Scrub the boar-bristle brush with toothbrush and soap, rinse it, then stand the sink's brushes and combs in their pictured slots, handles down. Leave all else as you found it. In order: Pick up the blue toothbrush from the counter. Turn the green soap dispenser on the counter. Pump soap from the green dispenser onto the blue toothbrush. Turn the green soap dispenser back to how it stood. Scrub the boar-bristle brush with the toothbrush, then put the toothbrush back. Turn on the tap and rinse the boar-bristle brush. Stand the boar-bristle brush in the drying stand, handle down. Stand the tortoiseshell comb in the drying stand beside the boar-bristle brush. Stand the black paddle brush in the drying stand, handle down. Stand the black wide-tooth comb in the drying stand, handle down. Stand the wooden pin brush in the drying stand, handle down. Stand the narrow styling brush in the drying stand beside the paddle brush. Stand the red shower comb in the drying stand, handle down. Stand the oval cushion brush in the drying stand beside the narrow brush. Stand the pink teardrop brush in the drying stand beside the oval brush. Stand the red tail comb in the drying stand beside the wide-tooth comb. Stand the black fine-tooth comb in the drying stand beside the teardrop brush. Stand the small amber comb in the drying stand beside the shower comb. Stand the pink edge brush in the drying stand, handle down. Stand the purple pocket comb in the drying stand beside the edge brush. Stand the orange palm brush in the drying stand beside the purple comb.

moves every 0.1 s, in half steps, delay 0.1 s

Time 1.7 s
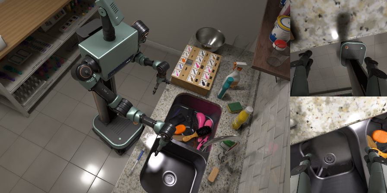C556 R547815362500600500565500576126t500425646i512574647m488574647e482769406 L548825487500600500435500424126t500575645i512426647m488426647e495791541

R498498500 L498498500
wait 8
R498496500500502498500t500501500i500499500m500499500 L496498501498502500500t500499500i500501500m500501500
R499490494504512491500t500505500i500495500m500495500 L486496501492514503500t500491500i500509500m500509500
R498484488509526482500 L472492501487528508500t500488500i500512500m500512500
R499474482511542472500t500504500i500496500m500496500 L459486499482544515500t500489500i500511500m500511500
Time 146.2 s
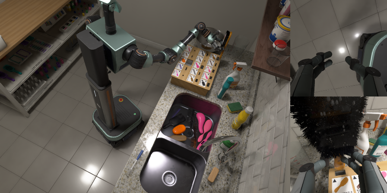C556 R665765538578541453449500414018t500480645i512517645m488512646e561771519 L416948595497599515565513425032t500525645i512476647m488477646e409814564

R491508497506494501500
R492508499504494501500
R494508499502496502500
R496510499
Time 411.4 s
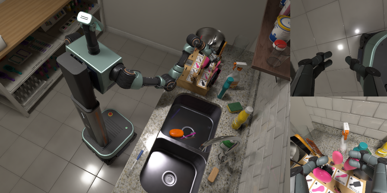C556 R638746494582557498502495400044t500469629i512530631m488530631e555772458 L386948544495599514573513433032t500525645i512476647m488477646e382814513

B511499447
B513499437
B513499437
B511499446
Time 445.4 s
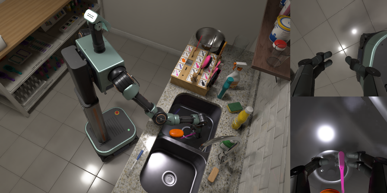C556 R615868408500600500536500407032t500474630i512524631m488524631e539788402 L414948559499599515554513417032t500525645i512476647m488477646e403814530

hold
hold
hold
R498500498
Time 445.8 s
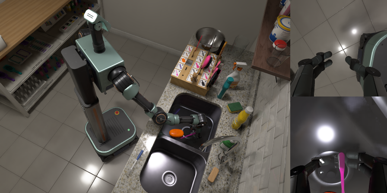C556 R615869408500600500536500407032t500474630i512524631m488524631e539788403 L414948559499599515554513417032t500525645i512476647m488477646e403814530

Rt500506500i500496500m500495500
R498500500i500495500
Rt500506500i500495500m500494500
Ri500495500m500494500
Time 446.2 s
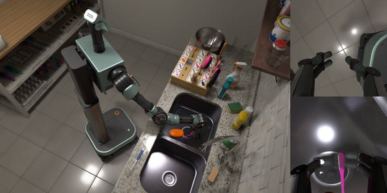C556 R615869408500600500536500407024t500479630i512521631m488520631e539788403 L414948559499599515554513417032t500525645i512476647m488477646e403814530

R498498500i500495500m500494500
Rt500502500i500495500m500494500
R498500500t500497500i500495500m500500499
Rt500501499i500498499m500497498
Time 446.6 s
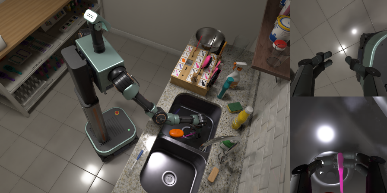C556 R615869408500600500536500407018t500481630i512516631m488516632e539788403 L414948559499599515554513417032t500525645i512476647m488477646e403814530

R498502500t500504498i500497498m500495498
Rt500505498m500495498
Rm500496499
R498502500
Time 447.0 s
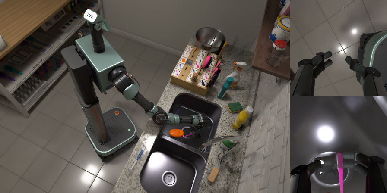C556 R615869408500600500536500407018t500480629i512516631m488515631e539788404 L414948559499599515554513417032t500525645i512476647m488477646e403814530

hold
hold
hold
hold
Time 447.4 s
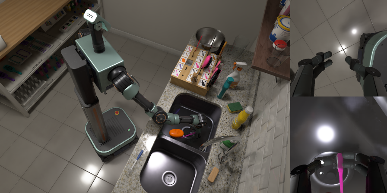C556 R615869408500600500536500407018t500480629i512516631m488515631e539788404 L414948559499599515554513417032t500525645i512476647m488477646e403814530

hold
hold
hold
hold
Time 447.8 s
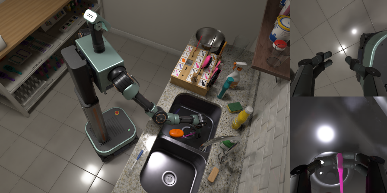C556 R615869408500600500536500407018t500480629i512516631m488515631e539788404 L414948559499599515554513417032t500525645i512476647m488477646e403814530

hold
hold
hold
hold
